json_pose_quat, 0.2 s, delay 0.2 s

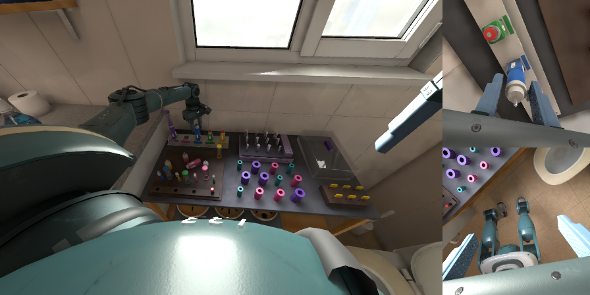R 328 -129 468, 0 0 -100, 0 -100 0, 110. L 555 483 98, 0 0 -100, -98 19 0, 37. Base. Head 32 47. Camera 97 42 603, 58 36 -73, 53 -85 0
{"right": {"position": [0.328, -0.129, 0.468], "rotation": [0.000, -1.000, 0.000, 0.000], "gripper": 0.110}, "left": {"position": [0.555, 0.483, 0.098], "rotation": [0.002, -0.636, 0.772, -0.001], "gripper": 0.037}, "base": [0.000, 0.000, 0.000], "head": [0.558, 0.816]}

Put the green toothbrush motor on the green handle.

{"left": {"position": [0.551, 0.479, 0.135], "rotation": [0.002, -0.652, 0.758, 0.000]}}
